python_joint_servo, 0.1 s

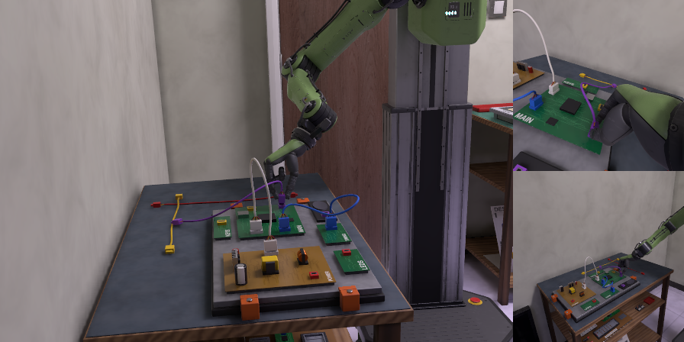R joints -20 48 99 -67 117, 382 -521 848, 37 -4 -93, 4 -100 5, 3, tips 16 34 124, 16 59 125, 7 45 63, -10 43 56. Torso joints 783. Base. Camera 1671 -613 1271, -96 3 -27, 4 100 -5
arm.servo_j([-0.342, 0.842, 1.736, -1.174, 2.041])
arm.gripper.move(0.003)
arm.move_thumb(0.016, 0.034, 0.124)
arm.move_index(0.016, 0.059, 0.125)
arm.move_middle(0.007, 0.045, 0.063)
arm.move_ring(-0.010, 0.043, 0.056)
torso.move(0.783)
base.move(0.000, 0.000, 0.000)

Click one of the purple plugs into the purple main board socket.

arm.servo_j([-0.327, 0.833, 1.726, -1.174, 2.026])
arm.gripper.move(0.000)
arm.move_thumb(0.018, 0.052, 0.118)
arm.move_index(0.019, 0.041, 0.118)
